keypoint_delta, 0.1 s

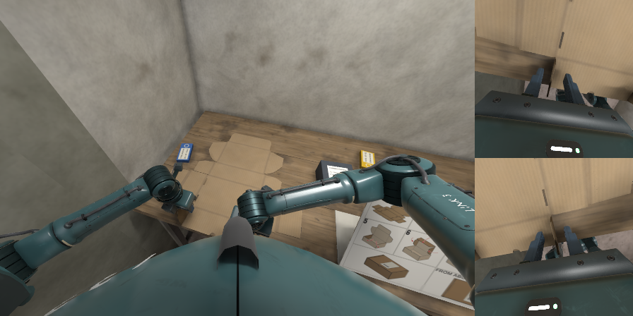R 43 575 216, 5 99 16, 95 1 -31, 40. L -182 574 290, 5 99 16, 95 0 -31, 40. Base. Head 0 48. Camera 630, 0 74 67, 100 0 0

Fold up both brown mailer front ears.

R500500500501501501501501501 L499501501 B500500500 E499500
